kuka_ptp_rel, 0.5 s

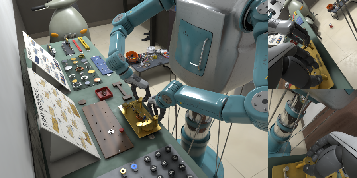R joints 60 29 -85 91 98 -71 -82, 331 -69 82, 0 0 -100, -71 71 0, 17, tips 14 31 124, 24 63 125, 6 62 125. L joints 57 43 -90 112 67 -42 -18, 328 74 82, 0 1 -100, -9 100 1, 16, tips 17 -30 124, 24 -60 125, 6 -63 125. Torso joints 433. Base. Camera 692 640 717, -34 -73 -59, -89 45 -4

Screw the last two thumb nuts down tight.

R: PTP_REL {A1 -15.09, A2 11.94, A3 9.22, A4 21.88, A5 -39.93, A6 18.74, A7 66.49}
R: GRIP(2.1)
R: SET_thumb({thumb_x -0.4, thumb_y 2.3, thumb_z -0.5})
R: SET_index({index_x -0.2, index_y -0.9, index_z -0.1})
L: PTP_REL {A1 6.88, A2 -14.95, A3 -1.51, A4 -21.36, A5 31.01, A6 -28.00, A7 -63.62}
L: GRIP(1.1)
L: SET_thumb({thumb_x -1.2, thumb_y -0.4, thumb_z 0.3})
